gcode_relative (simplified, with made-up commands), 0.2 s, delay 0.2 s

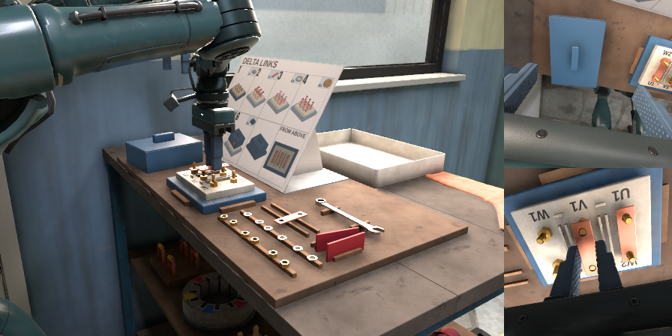R 472 72 84, 0 -1 -100, 2 100 -1, 18. L 498 321 266, 0 0 -100, 0 -100 0, 110. Base. Camera 79 -711 355, 50 81 -31, 85 -53 0

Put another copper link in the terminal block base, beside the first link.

T1 G91 G1 X0.2 Y-0.1 Z-5.5 A0.0 B0.0 C0.0 S13.6
